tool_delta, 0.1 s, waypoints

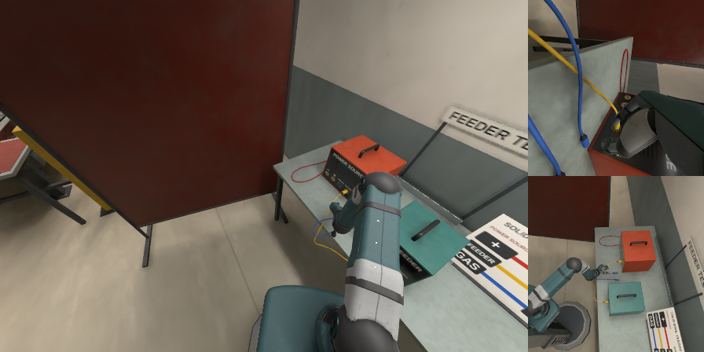R 445 867 546, 73 60 32, -41 0 91, 17, tips 15 24 125, 15 69 126, 6 43 74. Base. Camera 1749, 0 73 68, 100 0 0

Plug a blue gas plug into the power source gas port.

R503506522501500502501t500500500i500500500m500501500 B500500500
